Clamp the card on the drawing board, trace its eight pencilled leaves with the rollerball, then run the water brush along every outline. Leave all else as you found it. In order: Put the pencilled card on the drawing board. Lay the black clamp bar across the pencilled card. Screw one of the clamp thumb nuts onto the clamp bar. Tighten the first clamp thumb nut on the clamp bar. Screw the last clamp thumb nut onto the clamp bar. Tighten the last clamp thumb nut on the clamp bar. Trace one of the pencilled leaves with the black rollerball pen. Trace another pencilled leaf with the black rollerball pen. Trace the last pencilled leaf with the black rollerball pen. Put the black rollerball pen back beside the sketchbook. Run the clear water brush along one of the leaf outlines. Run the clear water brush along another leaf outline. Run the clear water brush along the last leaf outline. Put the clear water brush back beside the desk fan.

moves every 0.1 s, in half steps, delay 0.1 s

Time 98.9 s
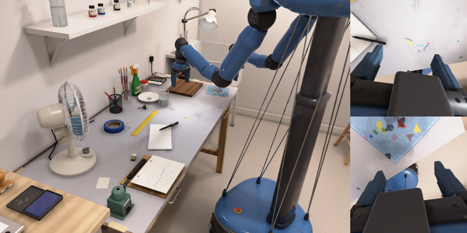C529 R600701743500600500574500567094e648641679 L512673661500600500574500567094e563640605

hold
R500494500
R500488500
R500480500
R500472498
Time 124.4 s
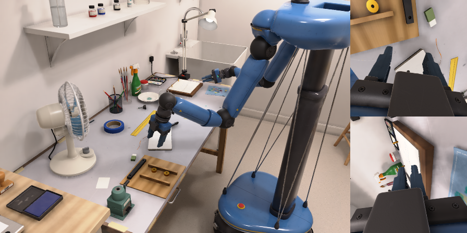C529 R555709771408536512535593487012e649678696 L481699546477597510427477564060e562675566

R567468482509504480540 L458514439491464472500
R577482480511506474540 L464514447491472478500
R581492480511506470540 L473510461494484486500
R583496479513506468527 L483504476496492494500
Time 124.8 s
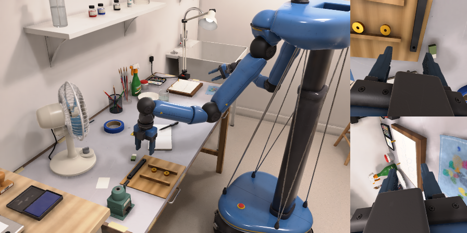C529 R569702768415549518548587490053e656682687 L471703532497600502409497541060e545663559

R587496477513506468500 L492502490498498498500
R587494477511506466500
R587492477509504466500
R585490477509504466500
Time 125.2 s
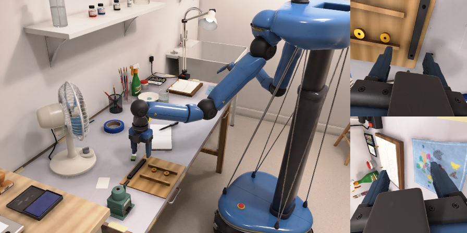C529 R589700763431567527568573494080e662684677 L469704529500600500408500538060e542659558

R587488477511504464500
R587488477509502464500
R587488477507502464500
R587488477507502464500
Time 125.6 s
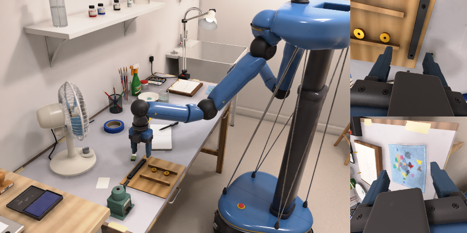C529 R608697758451580535585553496080e665685671 L469704529500600500408500538060e542659558

R589488477507502464500
R589490477505502464500
R581490478503502468500
R569490480501500476500
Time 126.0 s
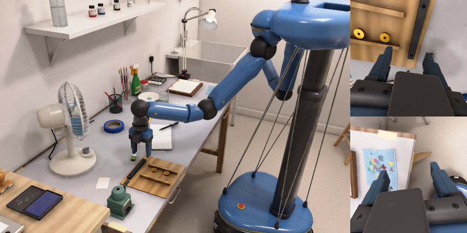C529 R628694753475588540596529496080e667685666 L469704529500600500408500538060e542659558

R552494486502498484500
R532498491
R514498496500500496500
hold
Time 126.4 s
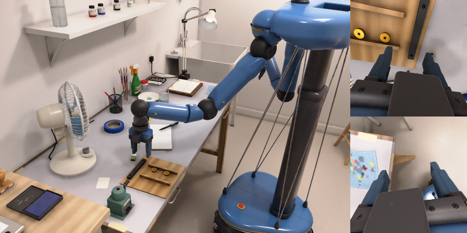C529 R640693749486590542598517496080e668685662 L469704529500600500408500538060e542659558

hold
hold
hold
hold
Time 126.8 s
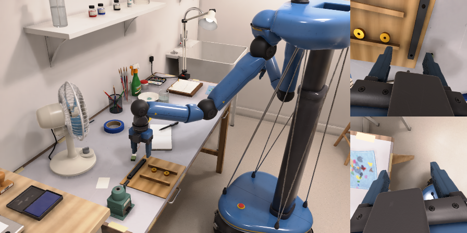C529 R640693749487590541599516496080e668685662 L469704529500600500408500538060e542659558

hold
R500502502
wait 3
L498504500500500500496
L496512500500500500485
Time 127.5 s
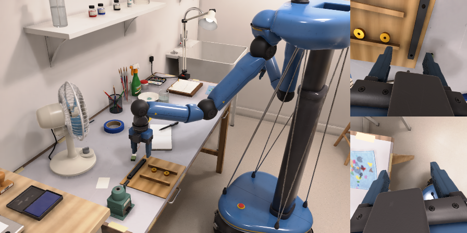C529 R640693750487590541599516496080e668685662 L469704529500600500408500538060e542659558

L492524500
L488536500500500500479
L486542500
L486544500500500500496
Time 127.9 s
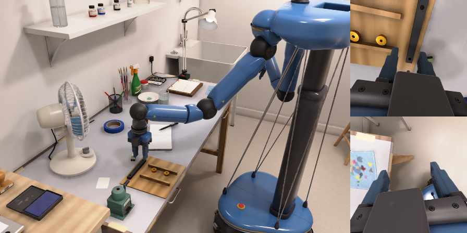C529 R640693750487590541599516496080e668685662 L467709529500600500408500538033e541659558

L490542500
L494538500
L496528500
L498522500
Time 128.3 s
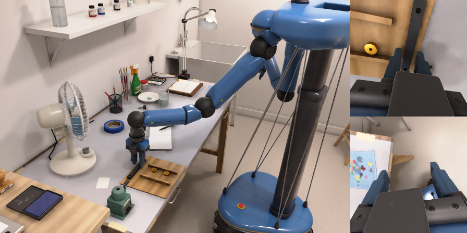C529 R640693750487590541599516496080e668685662 L465719529501600500408501538029e539657558

L500516500
L502508500
L500502500
hold
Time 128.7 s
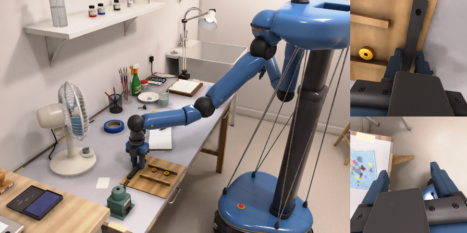C529 R640693750487590541599516496080e668685662 L465722529501600500408500538029e539656558

hold
L500500500500500500472
hold
hold
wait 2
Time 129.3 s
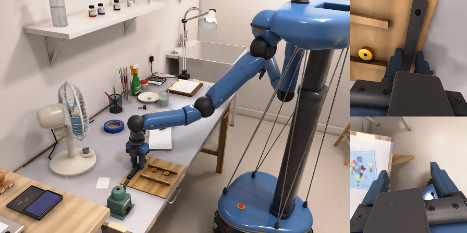C529 R640693750487590541599516496080e668685662 L464722529500600500408500538021e538656558

hold
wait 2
L502492500
L502482500
L500462500500500502500
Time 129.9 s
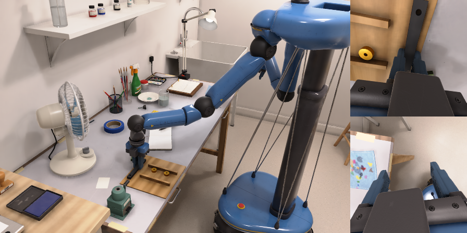C529 R640693749487590541599516496080e668685662 L465722529501600500408500538017e539656558

L500442500502500502500
L500420500504500504500
L498408500504500506500
L500410500504500504500
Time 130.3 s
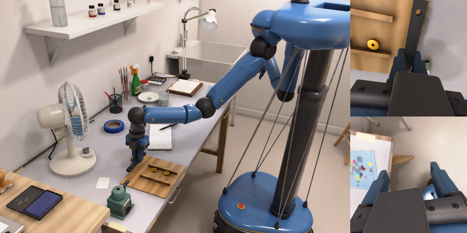C529 R640693750487590541599516496080e668685662 L464710529498600502408498538017e540657557

L500422502504500504500
L498444502
L498466500
L500484500
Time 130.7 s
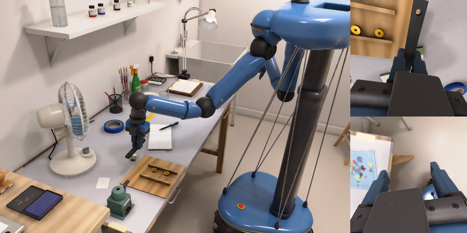C529 R640693750487590541599516496080e668685662 L464693529495600504408494538017e539656556

hold
L500500500
hold
B500500499
B503495492
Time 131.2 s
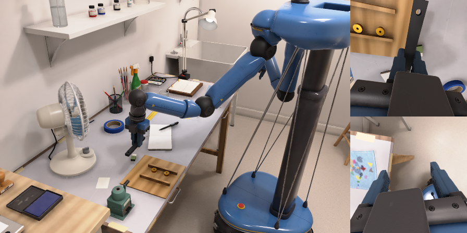C529 R640693749487590541599516496080e668685662 L464691529495600504408494538017e538655556

B508486479
B514476465
B519467452
B522460442
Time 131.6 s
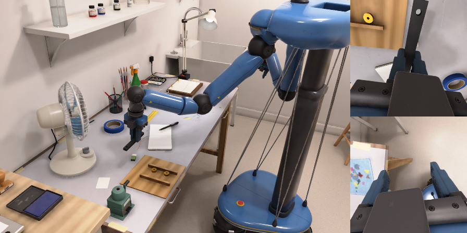C529 R649692755489590543598516490080e672685667 L460692545495600505410494544017e536655569

B524455434
L504496502500500502500 B525452430
B525452430
B523454432
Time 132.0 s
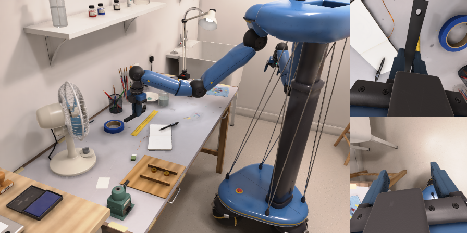C529 R682693775498590543594516471080e687685683 L456691607496600505421494561017e534655614

B522457437
L500500496 B520463445
B516471456
B511480469
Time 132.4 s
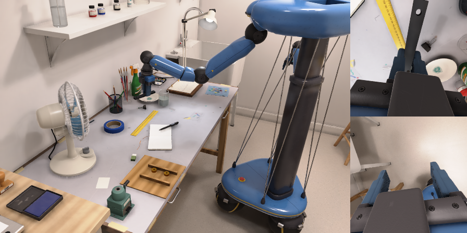C529 R718693787506590543587516453080e705685696 L464691666497600506434493575017e542655657

B506490483
hold
hold
hold
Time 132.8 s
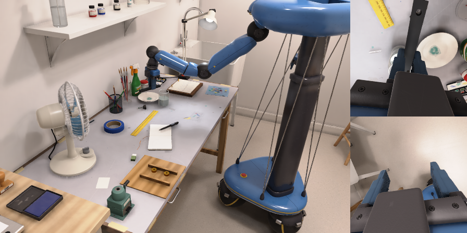C529 R730693789508590542584517448080e711685699 L468691684497600506439493579017e546655670

hold
hold
hold
hold
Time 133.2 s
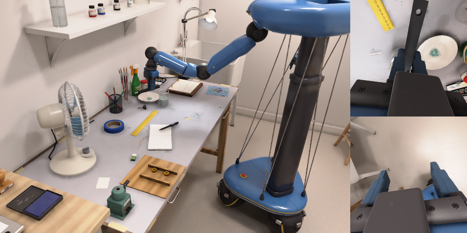C529 R729693788509590543584516448080e711685698 L468691683497600507439493579017e545655669

hold
hold
hold
L504498510502500502500
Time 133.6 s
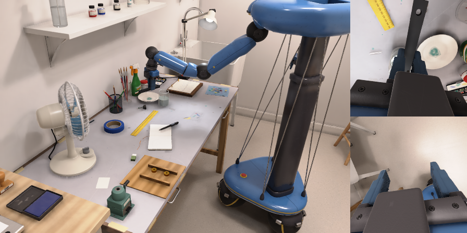C529 R729693788509590543584516448080e711685698 L468691683497600507439493579017e545655670

L511498522506498504500
L519500541510494504500
L526500559514492504500
L532502575512488502500
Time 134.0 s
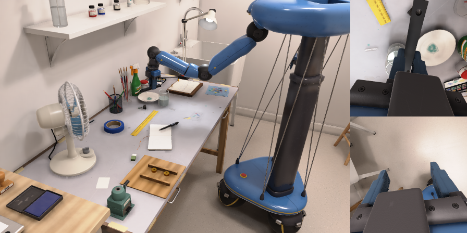C529 R729693788509590543584516448080e711685698 L470691688495599511437488577017e548658671

L537504587510484502500
L541504591508484500500
L543502589506484498500
L541502587502484496500
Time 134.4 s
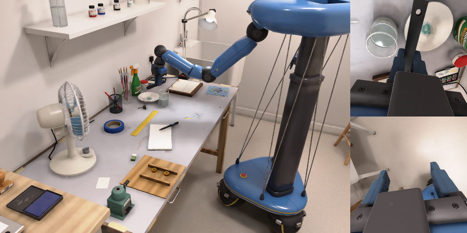C529 R729693788509590543584516448080e711685698 L478692706492598518429482569017e555663676

L541506585498484496500
L541512583492484494500
L542518581488484492500
L543520583486484492500
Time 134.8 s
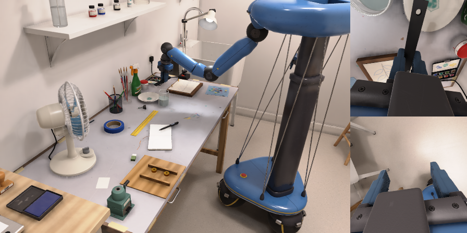C529 R729693788509590543584516448080e711685698 L487694725493599515421486559017e559664685

L543522583486484492500
L543516583488484492500
L543514583492484494500
L541512585496484498500
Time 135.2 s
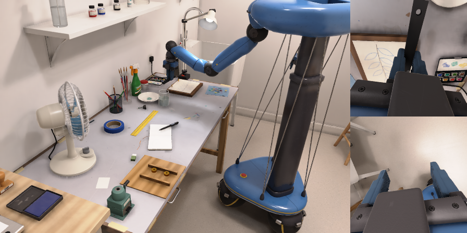C529 R729693788509590543584516448080e711685698 L496699744499600503413497550017e561660697

L541510585498486498500
L538508579498488498500
L532508567500490500500
L521506545
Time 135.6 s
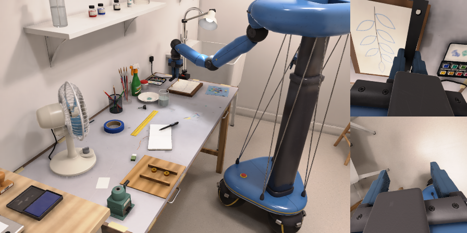C529 R729693788509590543584516448080e711685698 L505701762500600500408500540017e562654708

L513502528500498500500
L506498512
hold
hold
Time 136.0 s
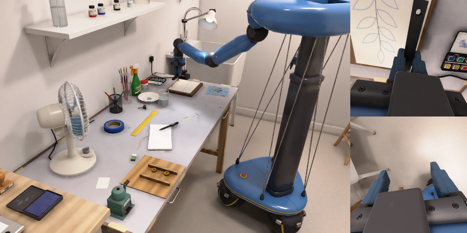C529 R729693788509590543584516448080e711685698 L508702770500600500407500537017e563651712

hold
R500500500 L500500500
R500510500e500510500 L500510500e500510500
R500526500e500526500 L500524500e500526500
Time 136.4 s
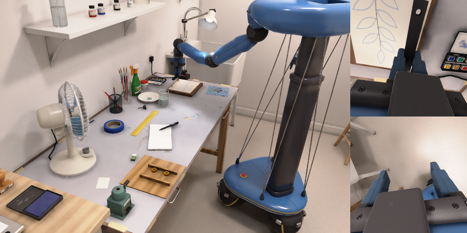C529 R729693788509590543584516448080e711685698 L508703769500600500407500537017e563652712

R500536500e500538500 L500536500e500538500
R500536500e500540502 L500536500e500540500
R500526500e500530502 L500526500e500530500
L500510500
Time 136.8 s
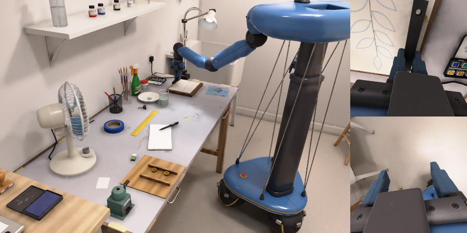C529 R729701788509590542584516448080e711692698 L508710769500600500407500537017e563659712

hold
R502500498
hold
R500502500
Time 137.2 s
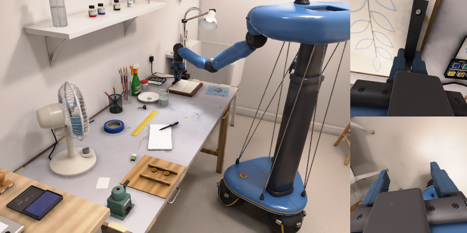C529 R729702788509590543584516448080e711693698 L508711770500600500407500537017e563660712

hold
L500500500
L498500500
L496500504
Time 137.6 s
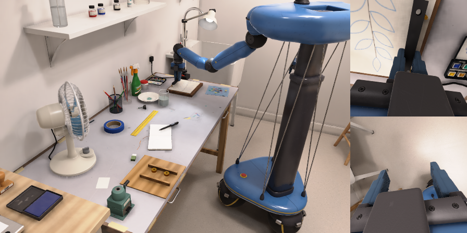C529 R729702788509590543584516448080e711693698 L508711770500600500407500537017e563660712

L496502506500502500500
L494502506
L494502506500502500500
L492502508
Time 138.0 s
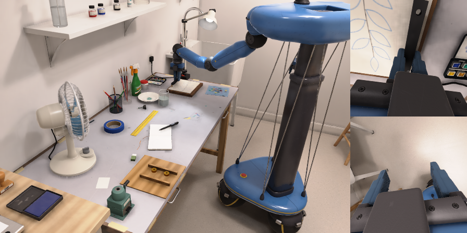C529 R729702788509590543584516448080e711693698 L507712771500600500408500538017e562658713

L494502506500502500500
L496502504
L496502504
L498504502
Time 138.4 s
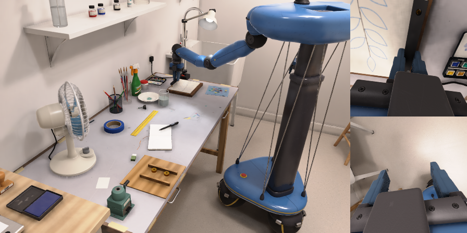C529 R729702788509590543584516448080e711693698 L506713772500600500408500539017e561656714

L500506500
L500508500
L500510500
L500510500
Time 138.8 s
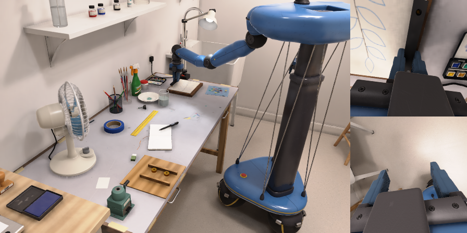C529 R729702788509590543584516448080e711693698 L506714772500600500408500539017e561655715

L500510500
L500510500
L500510500
L500508500
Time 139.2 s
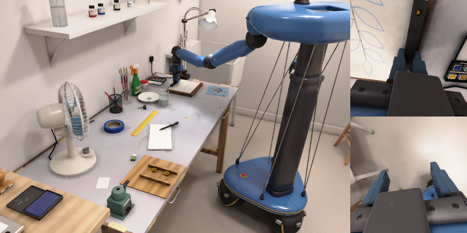C529 R729702788509590543584516448080e711693698 L506717773500600500408500539017e561655715

L500506500
L500504500
hold
L500502498
hold
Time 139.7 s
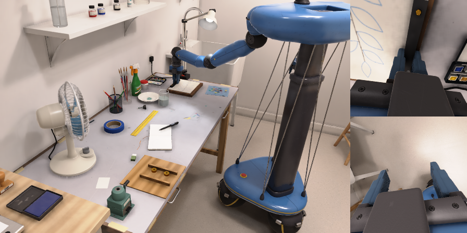C529 R729702788509590543584516448080e711693698 L506718773500600500408500539017e561655715

hold
L502504498500500500513
hold
hold
